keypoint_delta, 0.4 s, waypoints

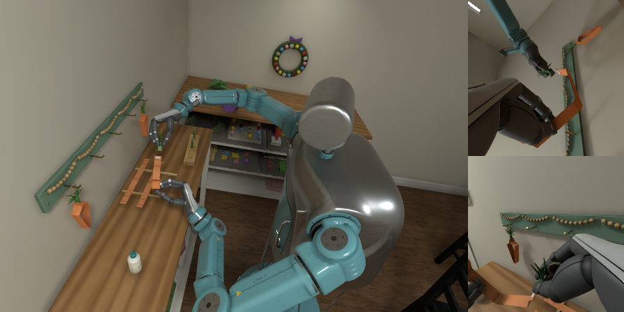R -186 573 755, 4 66 -75, -98 -14 -17, 2, tips 15 37 125, 21 54 126, 5 54 125. L -157 639 586, -99 -13 -2, -6 55 -83, 0, tips 14 -42 123, 20 -52 124, 3 -51 125. Base. Camera 825, 9 62 78, 99 -14 0

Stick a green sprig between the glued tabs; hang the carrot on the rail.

R499517484495495495504496497t502509497i499493498m500497498 L500500500t503467482i499524486m502515491 B500500500
